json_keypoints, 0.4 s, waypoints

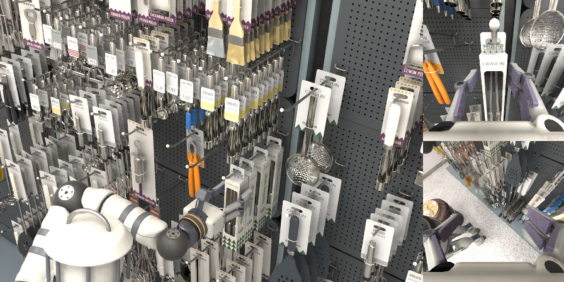R 330 -243 1130, 37 58 -73, 75 -65 -14, 120. L 550 73 1170, 100 8 0, 8 -100 0, 62. Camera -358 -612 2050, 64 54 -54, 66 -75 3
{"right": {"points": [285.7, -312.4, 1217.7, 277.4, -197.8, 1139.6, 381.9, -289.0, 1120.3]}, "left": {"points": [429.9, 64.0, 1170.3, 552.6, 32.3, 1170.0, 546.5, 113.8, 1170.1]}}

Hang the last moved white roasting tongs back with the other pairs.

{"left": {"points": [405.0, 62.2, 1170.4, 527.7, 30.4, 1170.0, 521.6, 112.0, 1170.1]}}
